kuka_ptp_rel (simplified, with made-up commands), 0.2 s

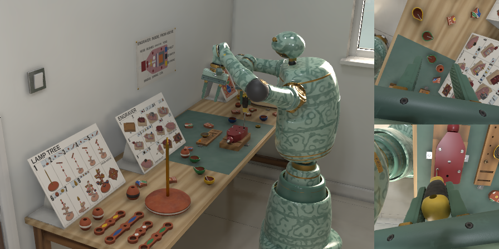R joints 101 23 -73 131 143 -124 -121, 327 -50 231, 0 6 -100, 100 5 0, 31. L joints 141 60 -98 112 155 -139 13, 455 332 374, 20 18 -96, 98 -1 21, 48. Torso joints 247. Base. Camera 117 2371 1079, 20 -91 -38, -98 -21 1

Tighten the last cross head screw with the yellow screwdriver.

R: PTP_REL {A1 5.21, A2 0.82, A3 -4.59, A4 0.67, A5 -3.37, A6 7.44, A7 19.68}
R: GRIP(0.3)
L: PTP_REL {A1 0.05, A2 0.08, A3 0.00, A4 0.05, A5 0.03, A6 -0.03, A7 0.00}
